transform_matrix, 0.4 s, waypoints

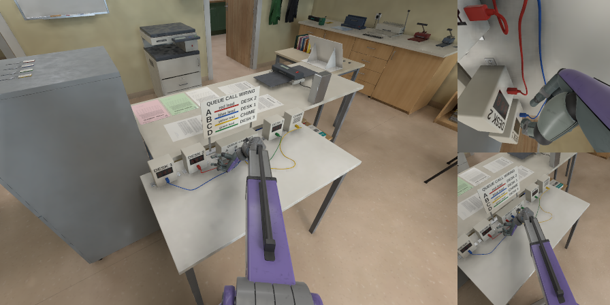R 663 -267 112, 71 70 1, -17 19 -97, 9, tips 15 28 122, 15 68 123, 7 36 87, -9 31 79, -18 32 70. Base. Camera 23 119 829, 60 -45 -66, -60 -80 0
matrix: 0.681 -0.173 0.712 0.663 -0.685 0.193 0.702 -0.267 -0.259 -0.966 0.013 0.112; gripper: 0.009; thumb: 0.015 0.028 0.122; index: 0.015 0.068 0.123; middle: 0.007 0.036 0.087; ring: -0.009 0.031 0.079; little: -0.018 0.032 0.070
base: 0.000 0.000 0.000

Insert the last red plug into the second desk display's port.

matrix: 0.684 -0.171 0.709 0.647 -0.682 0.196 0.705 -0.271 -0.260 -0.966 0.017 0.142; ring: -0.009 0.031 0.078; little: -0.018 0.032 0.071
